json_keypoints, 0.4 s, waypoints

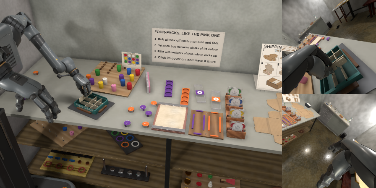R 495 -341 1377, 0 0 -100, 100 0 0, 96, tips 17 -13 122, 29 106 123, 6 107 125, -18 107 121. L 286 413 877, 13 -5 -99, -92 35 -14, 0, tips 17 -40 123, 24 -54 124, 6 -54 124, -14 -43 57. Base. Camera 935 -900 1883, -17 79 -58, 98 19 -3
{"right": {"points": [494.7, -340.6, 1497.0, 436.7, -340.6, 1377.0, 552.7, -340.7, 1377.0], "thumb": [16.8, -12.7, 121.9], "index": [29.1, 106.0, 123.5], "middle": [5.6, 107.0, 124.6], "ring": [-18.0, 106.8, 121.1]}, "left": {"points": [270.0, 419.0, 995.3, 276.7, 416.2, 875.1, 295.2, 409.1, 878.0], "thumb": [16.7, -39.8, 123.2], "index": [24.1, -53.7, 124.0], "middle": [5.6, -53.9, 123.8], "ring": [-13.5, -42.6, 56.6]}, "base": [0.0, 0.0, 0.000]}

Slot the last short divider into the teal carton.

{"right": {"points": [494.3, -340.2, 1496.7, 436.3, -340.2, 1376.7, 552.3, -340.3, 1376.7]}, "left": {"points": [269.6, 417.4, 992.4, 276.3, 414.2, 872.2, 294.7, 407.1, 875.1], "thumb": [18.6, -57.3, 115.9], "index": [23.1, -43.3, 119.5], "middle": [5.6, -46.5, 120.2], "ring": [-13.4, -42.2, 56.9]}, "base": [0.0, 0.0, 0.001]}
